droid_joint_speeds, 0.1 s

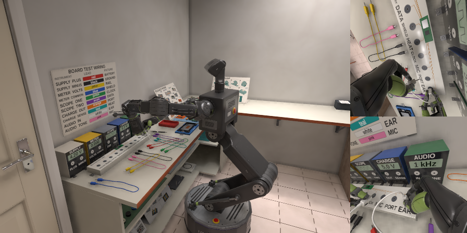R joints 72 -4 -85 80 36 -45 107, 472 282 53, -14 74 -65, 99 14 -5, 0, tips 14 36 123, 16 55 125, 7 45 62, -10 43 56, -22 42 51. L joints -30 109 23 97 126 -80 134, 410 375 103, 27 -74 -61, 50 -43 75, 2, tips 16 -34 124, 16 -57 125, 7 -45 64, -10 -43 57, -22 -42 52. Torso joints 289. Base. Camera -583 1337 665, 56 -77 -32, -81 -58 -2

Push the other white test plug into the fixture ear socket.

[0.00, 0.02, 0.00, -0.01, 0.02, 0.02, -0.02, 1.00, 0.000, 0.000, 0.000, 0.000, 0.000, 0.000, 0.000, 0.000, 0.000, 0.000, 0.000, 0.000, 0.000, 0.000, 0.000, 0.00, 0.00, 0.00, 0.00, 0.00, 0.00, 0.00, 1.00, 0.000, 0.000, 0.000, 0.000, 0.000, 0.000, 0.000, 0.000, 0.000, 0.000, 0.000, 0.000, 0.000, 0.000, 0.000, 0.000, 0.000, 0.000, 0.00]
